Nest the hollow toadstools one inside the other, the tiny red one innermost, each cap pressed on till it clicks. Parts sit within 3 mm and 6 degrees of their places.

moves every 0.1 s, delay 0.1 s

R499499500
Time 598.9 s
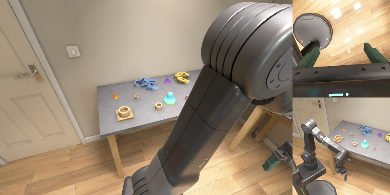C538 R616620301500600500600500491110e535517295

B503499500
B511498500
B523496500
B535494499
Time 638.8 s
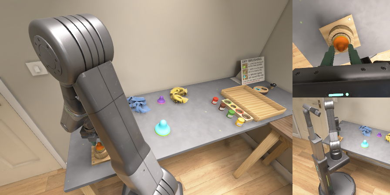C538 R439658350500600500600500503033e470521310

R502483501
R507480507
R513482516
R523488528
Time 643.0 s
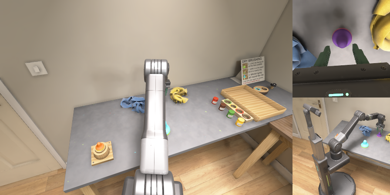C538 R530665463500600500599500511054e510568380

R501516500
R500509499
R500502499
hold
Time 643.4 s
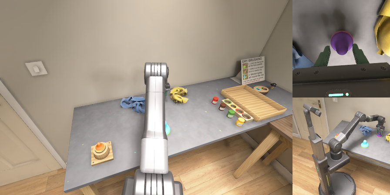C538 R530671463500600499599500511054e510573382

hold
R500499499500500500466
hold
hold
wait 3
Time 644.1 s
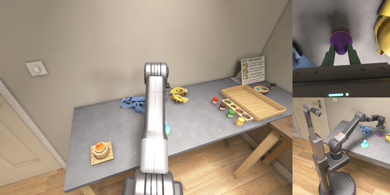C538 R530671463500600499599500511030e510573382

R499494498
R498486497
R492477489
R482471477
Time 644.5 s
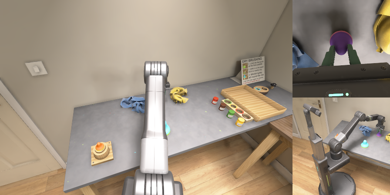C538 R530668462500600500599500511030e510571381

R473471467
R467477460
R466483457
R465486457
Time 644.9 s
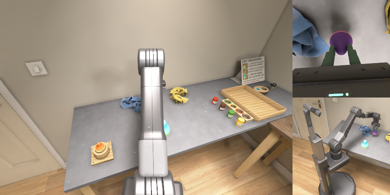C538 R518657448500600500599500511030e505554371

R464488456
R464490456
R465491456500500500500
R465492456
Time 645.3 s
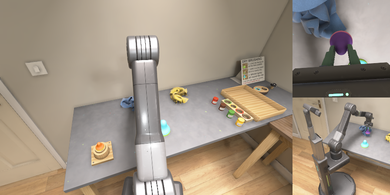C538 R503653430500600500599500511030e497540357

R464491455
R464491456
R465491456
R465492456
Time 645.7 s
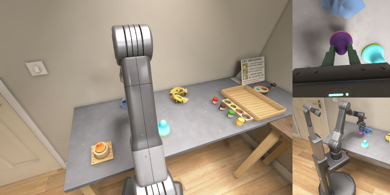C538 R487649411500600500599500511030e491530343

R464492456
R464491456
R465491455
R465491455
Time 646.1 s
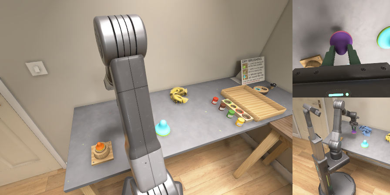C538 R472646392501600500599499511030e486523329

R465492456
R465492456
R465492456
R464491456
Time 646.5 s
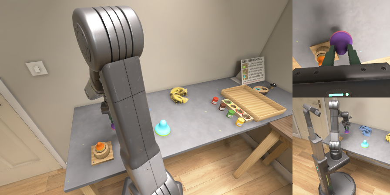C538 R457643374501600500599499511030e484519315

R466493458
R468496461
R475501469
R484506480
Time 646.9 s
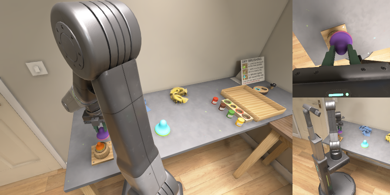C538 R442640356500600501599499511030e482516305

R493507491
R498503497500500500500
R500500500
hold
